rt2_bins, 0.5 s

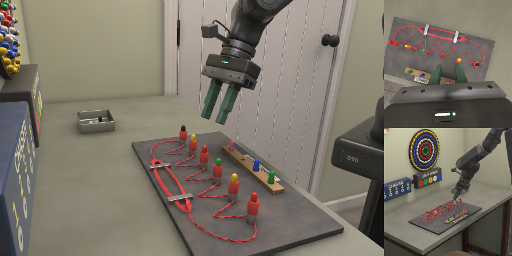R 515 -254 113, 43 -2 -90, -5 -100 -1, 32. Base. Camera 983 146 318, -66 -66 -36, -71 70 3

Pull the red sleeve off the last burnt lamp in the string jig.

0 95 69 135 127 127 97 181 128 128 128
